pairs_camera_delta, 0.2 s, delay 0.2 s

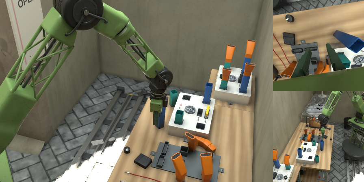R 90 131 1402, 0 81 59, 19 -58 79, 47. Base. Camera 1049, 1 -81 -58

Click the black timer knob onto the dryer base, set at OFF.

position x=-100 y=+57 z=-24 rotation rx=-0.3 ry=-5.6 rz=-3.4 | base forward=+0 left=+0 turn_left=+0.0
